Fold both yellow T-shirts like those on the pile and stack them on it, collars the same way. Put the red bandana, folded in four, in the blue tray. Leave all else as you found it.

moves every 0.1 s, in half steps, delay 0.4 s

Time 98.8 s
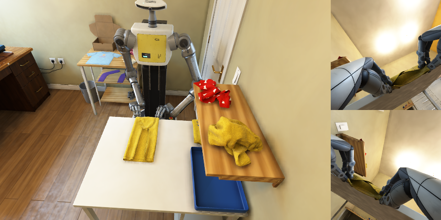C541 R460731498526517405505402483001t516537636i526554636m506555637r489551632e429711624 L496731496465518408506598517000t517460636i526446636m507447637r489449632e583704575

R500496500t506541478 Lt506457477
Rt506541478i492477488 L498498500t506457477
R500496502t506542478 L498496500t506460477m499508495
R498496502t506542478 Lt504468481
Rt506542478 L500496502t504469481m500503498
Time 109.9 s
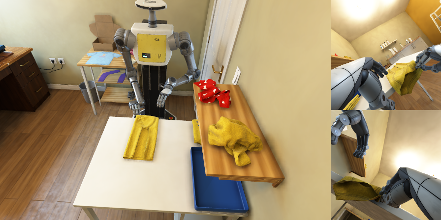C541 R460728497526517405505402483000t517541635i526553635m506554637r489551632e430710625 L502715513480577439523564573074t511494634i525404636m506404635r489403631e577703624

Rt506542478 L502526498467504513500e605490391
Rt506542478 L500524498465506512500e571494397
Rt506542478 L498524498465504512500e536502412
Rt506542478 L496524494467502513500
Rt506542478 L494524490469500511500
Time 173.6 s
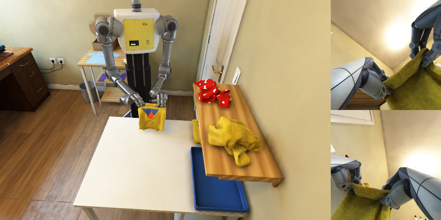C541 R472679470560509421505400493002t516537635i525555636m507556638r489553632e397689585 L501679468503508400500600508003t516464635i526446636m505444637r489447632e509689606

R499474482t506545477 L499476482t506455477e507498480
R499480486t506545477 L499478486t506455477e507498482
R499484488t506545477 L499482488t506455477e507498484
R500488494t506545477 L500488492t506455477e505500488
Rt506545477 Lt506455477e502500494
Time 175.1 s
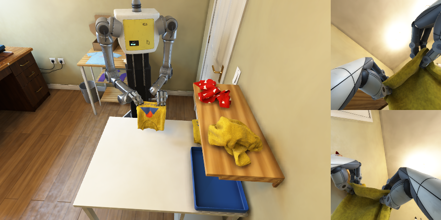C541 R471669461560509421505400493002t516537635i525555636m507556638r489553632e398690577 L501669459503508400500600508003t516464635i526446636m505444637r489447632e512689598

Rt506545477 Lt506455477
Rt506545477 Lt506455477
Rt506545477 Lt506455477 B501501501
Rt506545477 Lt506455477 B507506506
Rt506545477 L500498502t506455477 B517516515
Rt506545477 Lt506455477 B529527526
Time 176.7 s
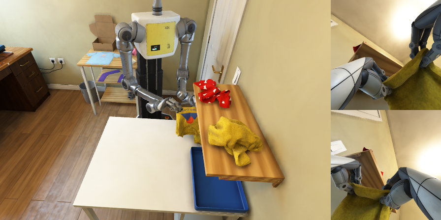C541 R533669448573509433506400494002t516537635i526555636m507556638r489553632e437690551 L562669452520508402498600508003t516464635i526446636m505444637r489447632e546689591

Rt506545477 Lt506455477
Rt506545477 Lt506455477
Rt506545477 Lt506455477
Rt506545477 Lt506455477
Rt506545477 Lt506455477
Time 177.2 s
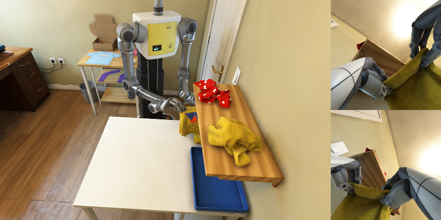C541 R535669449575509434506400494002t516537635i526555636m507556638r489553632e441690548 L564669452521508403498600508003t516464635i526446636m505444637r489447632e550689590

Rt506545477 Lt506455477
Rt506545477 Lt506455477
Rt506545477 Lt506455477
Rt506545477 Lt506455477
Rt506545477 Lt506455477
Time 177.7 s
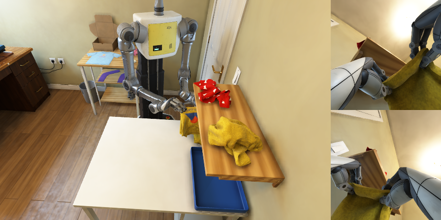C541 R536669448575509434506400494002t516537635i526555636m507556638r489553632e442690548 L565669452521508403498600508003t516464635i526446636m505444637r489447632e550689590

Rt506545477 Lt506455477
Rt506545477 Lt506455477
Rt506545477 Lt506455477
Rt506545477 Lt506455477
Rt506545477 Lt506455477
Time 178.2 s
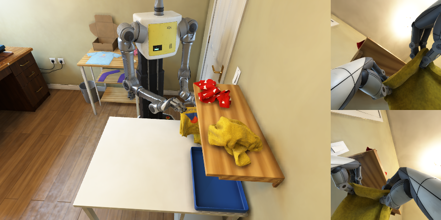C541 R536669448575509434507400494002t516537635i526555636m507556638r489553632e442690548 L565669452521508403498600508003t516464635i526446636m505444637r489447632e550689590

Rt506545477 Lt506455477
Rt506545477 Lt506455477
Rt506545477 Lt506455477
Rt506545477 Lt506455477
Rt506545477 Lt506455477
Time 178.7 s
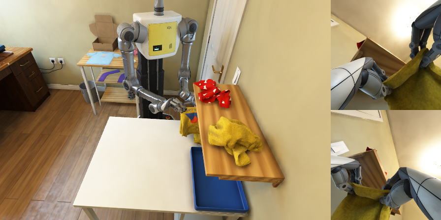C541 R536669448575509434507400494002t516537635i526555636m507556638r489553632e442690548 L565669452521508403498600508003t516464635i526446636m505444637r489447632e550689590

Rt506545477 Lt506455477
Rt506545477 Lt506455477
Rt506545477 Lt506455477
Rt506545477 Lt506455477
Rt506545477 Lt506455477
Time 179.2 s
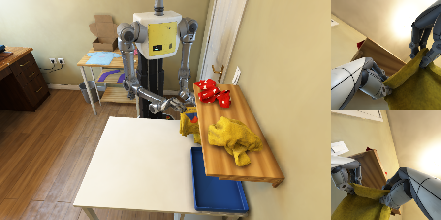C541 R536669448575509434507400494002t516537635i526555636m507556638r489553632e442690548 L565669452521508403498600508003t516464635i526446636m505444637r489447632e550689590

Rt506545477 Lt506455477
Rt506545477 Lt506455477
Rt506545477 Lt506455477
Rt506545477 Lt506455477
Rt506545477 Lt506455477
Rt506545477 Lt506455477
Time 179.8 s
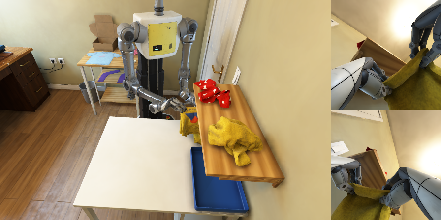C541 R536669448575509434507400494002t516537635i526555636m507556638r489553632e442690548 L565669452521508403498600508003t516464635i526446636m505444637r489447632e550689590

Rt506545477 Lt506455477
Rt506545477 Lt506455477
Rt506545477 Lt506455477
Rt506545477 Lt506455477
Rt506545477 Lt506455477
Rt506545477 Lt506455477
Rt506545477 Lt506455477
Rt506545477 Lt506455477
Rt506545477 Lt506455477
Rt506545477 Lt506455477
Rt506545477 Lt506455477
Rt506545477 Lt506455477
Rt506545477 Lt506455477
Rt506545477 Lt506455477
Rt506545477 Lt506455477
Rt506545477 Lt506455477
Rt506545477 Lt506455477
Rt506545477 Lt506455477
R500498502t506545477 Lt506455477
R506498502t506545477 L506498500t506455477
R512498501t506545477 L512498499t506455477
R518498499500502500500t506545477 L518498497t506455477
R522500499500504500500t506545477 L522500495t506455477
R526500499t506545477 L524498495t506455477
R528500499500502500500t506545477 L528498495t506455477
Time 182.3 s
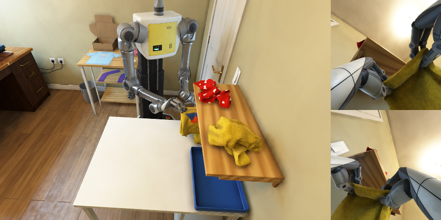C541 R537669448575509434506400494002t516537635i526555636m507556638r489553632e442690548 L566669452521508403498600508003t516464635i526446636m505444637r489447632e550689590

R530498497500504500500t506545477e528498493 L530498493t506455477
R532500497t506545477e525498489 L534500492500502500500t506455477
R534500498500504500500t506545477e523498487 L536500492t506455477
R536498498500504500500t506545477e525498485 L536500492t506455477
R536498498500504502500t506545477e525496485 L537498490t506455477
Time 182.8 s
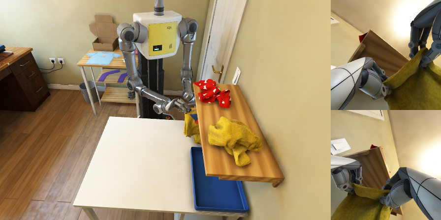C541 R543669447573509432506400494002t516537635i526555636m507556638r489553632e448690548 L572669450521508403498600508003t516464635i526446636m505444637r489447632e554689588

R536500498500504502500t506545477e525496485 L535498490t506455477
R534498498500504500500t506545477e525496483 L534498492t506455477
R532500497500504500500t506545477e523496483 L534500492t506455477
R530498497500504500500t506545477e521496481 L532500493t506455477
R530500497t506545477e519496481 L528498493t506455477
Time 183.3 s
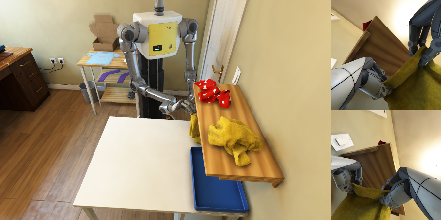C541 R552670446571509430506400494002t516537635i526555636m507556638r489553632e455689545 L581670447520508402498600508003t516464635i526446636m505444637r489447632e563688585

R526500499500502500500t506545477e519496485 L526498493t506455477
R522498499t506545477e517494487 L522498495t506455477
R516498501500502500500t506545477e513496489 L518498497500502500500t506455477
R512498501t506545477e509496488 L512498497t506455477
R506498500500502502500t506545477e504498492 L506498498t506455477
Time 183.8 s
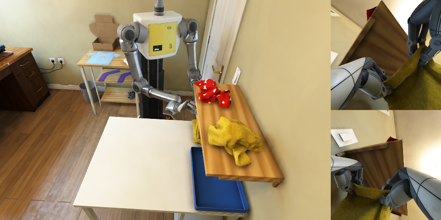C541 R561670445568509428506400493002t516537635i526555636m507556638r489553632e460688541 L590670445520508402498600508003t516464635i526446636m505444637r489447632e570686582

Rt506545477e502500496 Lt506455477
R496498502500500500500t506545477 Lt506455477
Rt506545477 Lt506455477
Rt506545477 Lt506455477
Rt506545477 Lt506455477
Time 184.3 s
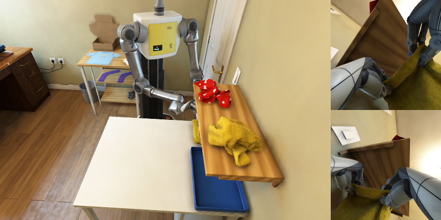C541 R565670444567509426506400494002t516537635i526555636m507556638r489553632e463687538 L595670443519508402498600508003t516464635i526446636m505444637r489447632e574684580

Rt506545477 Lt506455477
Rt506545477 L496498502t506455477
Rt506545477 Lt506455477
Rt506545477 Lt506455477
Rt506545477 Lt506455477
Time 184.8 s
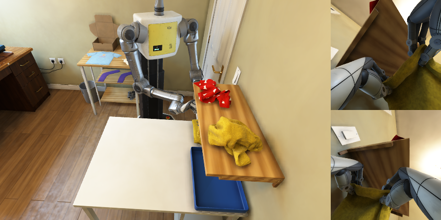C541 R565670444567509426506400494002t516537635i526555636m507556638r489553632e463687538 L595670443519508402498600508003t516464635i526446636m505444637r489447632e574685581

Rt506545477 Lt506455477
Rt506545477 Lt506455477
Rt506545477 Lt506455477
Rt506545477 Lt506455477
Rt506545477 Lt506455477
Rt506545477 Lt506455477
R498502502t506545477 L498502502t506455477
R498510504502500502500t506545477 L498508502502500500500t506455477
R498516506t506545477e492500496 L498514504t506455477
R498518508504500502500t506545477e490500492 L500518506t506455477
R498518508504500502500t506545477e490500494 L500522506502500500500t506455477
R498520508504500504500t506545477e492502498 L500522506t506455477
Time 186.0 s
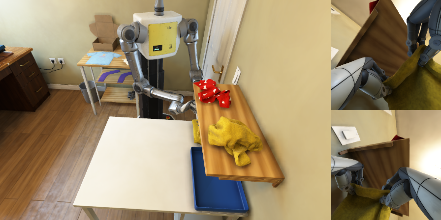C541 R565671444567509426506400494002t516537635i526555636m507556638r489553632e463687538 L594671443519508402498600508003t516464635i526446636m505444637r489447632e574685581

R500522510504500504500t506545477e492502500 L498520508504500500500t506455477
R499520512504500504500t506545477e492502500 L498520510t506455477
R497520514506500504500t506545477e492502504 L499522512506500500500t506455477
R497522514506500504500t506545477e492502506 L499522514506500500500t506455477
R499522516506500504500t506545477e492502504 L499520518506500500500t506455477
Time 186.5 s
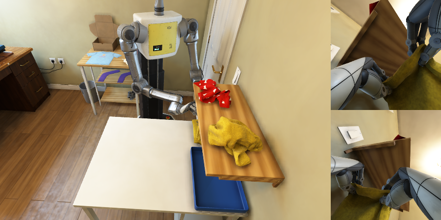C541 R565676446566513426509401490002t516537635i526555636m507556638r489553632e460688538 L594676444519510402498599510003t516464635i526446636m505444637r489447632e574685581

R499522518506500506500t506545477e490502502 L499522520506500500500t506455477
R499522520506498506500t506545477e486502501 L499522520508500502500t506455477
R497522520504498504500t506545477e486502501 L499520520508500502500t506455477
R499520520504500504500t506545477e490502504 L499520520506500500500t506455477
R499520520506500504500t506545477e492502508 L499520520506500500500t506455477
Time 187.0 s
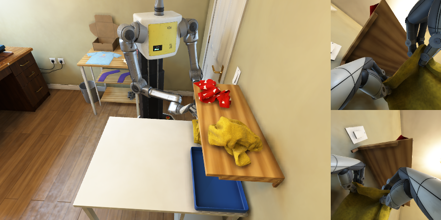C541 R565683449566519427512402486002t516537635i525555636m507556638r489553632e458688539 L595683448519516403497599515003t516464635i526446636m505444637r489447632e574686585

R499520520506500506500t506545477e495500512 L499518518506500502500t506455477
R499520520506500504500t506545477e499500516 L499518520506500502500t506455477
R499516520504500504500t506545477e499500514 L499516520506500500500t506455477
R499516518504500504500t506545477e498502510 L499516518506500500500t506455477
R499516518504500504500t506545477e496502506 L499516516506498500500t506455477
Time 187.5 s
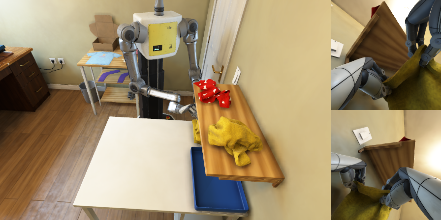C541 R566688454565524428516403482002t516537635i525555636m507556638r489553632e455689541 L595688452519521404496598521003t516464635i526446636m505444637r489447632e573687591

R499516516504500504500t506545477e496502506 L499514516506498500500t506455477
R497512514504500502500t506545477e496500504 L499510514504500500500t506455477
R497510514504498502500t506545477e494500502 L499510514504500500500t506455477
R498506510t506545477e496500500 L500508510t506455477
Rt506545477 Lt506455477
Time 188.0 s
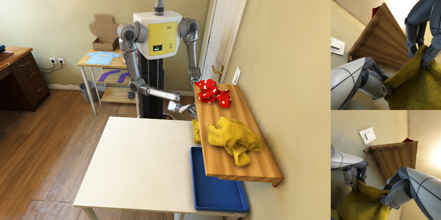C541 R566694458564530429520405478002t516537635i525555636m507556638r489553632e454689544 L595694457519527406495596526003t516464635i526446636m505444637r489447632e571687595

Rt506545477 Lt506455477
Rt506545477 Lt506455477
R498498502t506545477 Lt506455477
Rt506545477 Lt506455477
Rt506545477 L498498502t506455477
Rt506545477 Lt506455477
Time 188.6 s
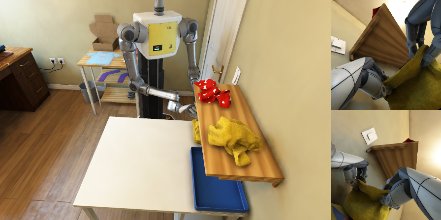C541 R566696461564532430522405476002t516537635i525555636m507556638r489553632e453689545 L595696460519529406494596529003t516464635i526446636m505444637r489447632e571687598

R496498502t506545477 Lt506455477
Rt506545477 Lt506455477
R498498502t506545477 Lt506455477
Rt506545477 Lt506455477
Rt506545477 Lt506455477
Rt506545477 Lt506455477
Rt506545477 L498498502t506455477
R498502506t506545477 L498502506502500500500t506455477
R497506512502502502500t506545477 L498506510t506455477
R497510514t506545477e498500508 L497508514502500500500t506455477
R497510516504500502500t506545477e494502502 L497510516504500502500t506455477
R497512516504500504500t506545477e492502498 L499512516t506455477
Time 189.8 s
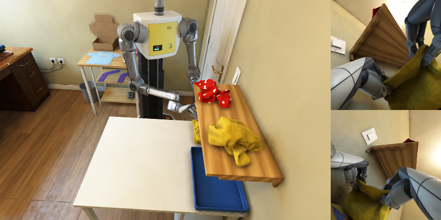C541 R566696461564532430522405476002t516537635i525555636m507556638r489553632e453689545 L595696460519529406494596529003t516464635i526446636m505444637r489447632e571687598

R497514516t506545477e494500504 L497512514504502500500t506455477
R497514516502500502500t506545477e498500506 L497514516504502500500t506455477
R499514516504500502500t506545477e501500512 L499514516504500500500t506455477
R499514516504500504500t506545477 L499514516504500500500t506455478
R497516516504500504500t506545477 L497514516504500500500t506455477
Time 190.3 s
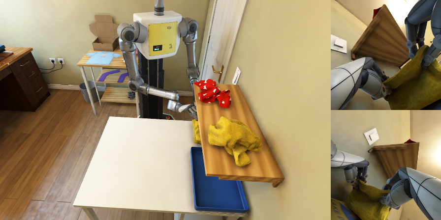C541 R566699464563535431524406474002t516537635i525555636m507556638r489553632e451689547 L595699463519532407493595531003t516464635i526446636m505444637r489447632e570688601

R497516516504500504500t506545477 L497516516504500502500t506455477
R499516516t506545477e494500500 L499516516504500502500t506455477
R499514516504498502500t506545477e492500492 L499514514504500500500t506454477
R497514514504500502500t506545477e492500494 L499514514504500500500t506454477
R497514512504500502500t506545477e498500502 L499514512504500500500t506455477
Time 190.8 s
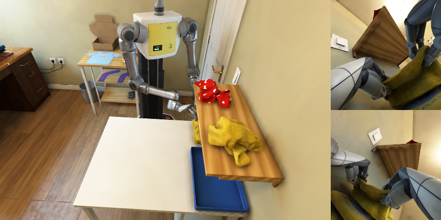C541 R566704468561539431526408471002t516537635i525555636m507556638r489553632e451689550 L595704467518536408493593535003t516464635i526446636m505444637r489447632e570688605

R499514512t506545477 L499514512504500500500t506455477
R499512512502500502500t506545477 L498510510504500500500t506454477
R498508508502500504500t506545477 L498508508t506454477
R498504504t506545477 Lt506454477
Rt506545477 Lt506454477
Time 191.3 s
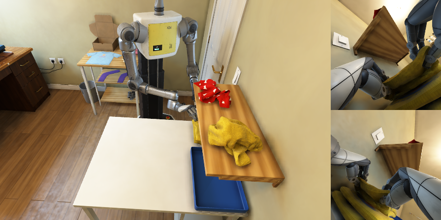C541 R566708472561542433528409469002t516537635i525554636m507556638r489553632e450689550 L595708471518539410492592538003t516464635i526446636m505444637r489447632e570687608

Rt506545477 L498498502t506454477
Rt506545477 Lt506454477
Rt506545477 Lt506454477
Rt506545477 Lt506454477
R498498502500500498500t506543479i494479490m499484491r500500499 Lt506457479i493522488m500515491r500501499
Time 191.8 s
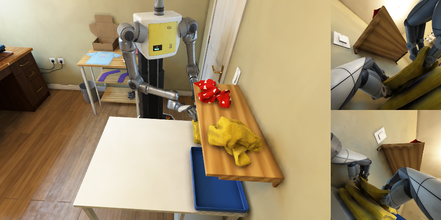C541 R566710473560544433530410468002t516537635i525554636m507556638r489553632e450689552 L595710472517541410492591540003t516464635i526446636m505444637r489447632e570687609

R498496502t503527489i497492496m500496495r500508500 L498496500t503473489i497507496m501504495r499493500
R498496500t499500498i500514501m501513499r500520500 Lt499499497i500486501m501486498r499477502
R496494500t497484499i501522500m502520499r500524500 L498494500t498515500i500479501m501480500r500479499
R498494500t497480500i499521500m500516499r500516500 L500494500t497519500i499477499m500484499r501485499
R498494500i499516499m500514499r500510499 L500494500t497517500m500486499r500491498
R498494500t499495500i499506499m500506499 L498494500t499505500i499494499m500494499r500495499
L498496502t500503500
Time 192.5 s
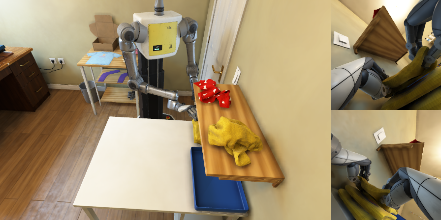C541 R566710473560544433529410468004t517539634i525559636m506560636r489561632e450689551 L595710472517541410492591540005t517462634i525441636m507439636r488438633e570687609

R498496502t500498500i500499500 L498496502
hold
R498494500t500499500 L498496500t500499500
Rt500501500 L498496500
Rt500501500
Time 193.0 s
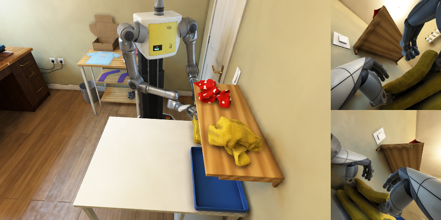C541 R566709473560544433529410468042t514522634i525581635m507580635r489580631e450689552 L595709472517541410492591540043t514479634i524419635m507420635r489420631e569688609

R498498502 L498496502
L498496502
R498496502
R498496502 L498498504
R498498506e496500498 L498498508
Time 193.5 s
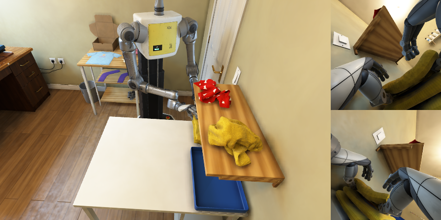C541 R566708473560544433529410467042t514522634i524580635m507580635r489580631e450689553 L595708472518541410492591540043t514478634i524420635m507420635r489420631e569688609

R497498512e490502494 L497498512
R495498516e488502493 L495498516
R495498520e488500497 L495498518
R495498520e492500504 L495496520
R497498522e494500510 L497498522
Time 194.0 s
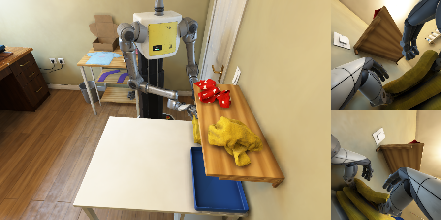C541 R566708474560544433529410467042t514522634i524580635m507580635r489580631e450689553 L595708473518541410492591540042t514478634i524420635m507420635r489420631e569688610

R495498522 L497498522
R495498522 L495498520
R493498522 L495498520
R493498522 L495498522
R491498524 L495498524
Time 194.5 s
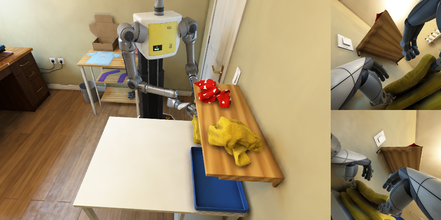C541 R565708478560544433529410468042t514522634i524580635m507580635r489580631e447690554 L595708477518541410492591540042t514478634i524420635m507420635r489420631e569687614

R491498524 L495496524
R489498526 L493498526
R489498526 L493496526
R489498528 L493496526
R489498528 L495498526
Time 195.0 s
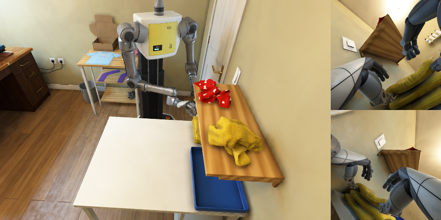C541 R564708484560544433529410468042t514522634i524580635m507580635r489580631e446689558 L594708483517541410492591540042t514478634i524420635m507420635r489420631e568687620

R489498526 L495498528
R489498524 L495498524
L495498514
R496498506
L498498500
